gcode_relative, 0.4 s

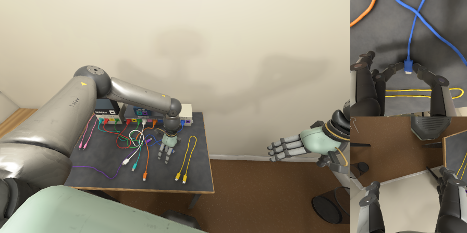R 424 -331 275, 0 0 -100, 0 100 0, 126, tips 0 -75 145, 23 74 147, 0 74 147, -23 74 147. L 474 137 20, -9 3 -100, 96 -27 -9, 17, tips 0 17 144, 23 -78 145, 0 -17 147, -23 -77 145. Base. Camera 131 19 706, 64 17 -75, 25 -97 0

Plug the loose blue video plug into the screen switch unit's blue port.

T2 G91 G1 X-0.7 Y1.2 Z4.3 A-2.3 B-0.6 C-2.1 S21.0
T2 M100 (thumb) 0.0 4.3 0.3
T2 M100 (index) 0.0 -1.9 -0.9
T2 M100 (middle) 0.0 -5.8 0.8
T2 M100 (ring) 0.0 -2.3 -1.1
